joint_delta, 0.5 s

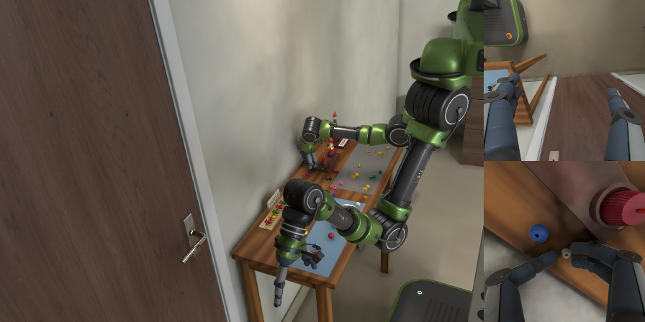R joints -10 26 69 -31 -70 -126, 670 -165 805, 0 0 -100, -78 63 0, 16, tips 0 -17 129, 12 16 130, -12 16 130. L joints 60 22 118 -14 -102 -165, 303 660 1036, 0 0 -100, 13 99 0, 126, tips 0 75 145, 12 -74 147, -12 -74 147. Torso joints 615. Base. Camera -116 1335 1880, 52 -68 -51, -83 -53 -15

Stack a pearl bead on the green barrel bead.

R500501489498509506493t500504501i500497501m500496501 B500500500
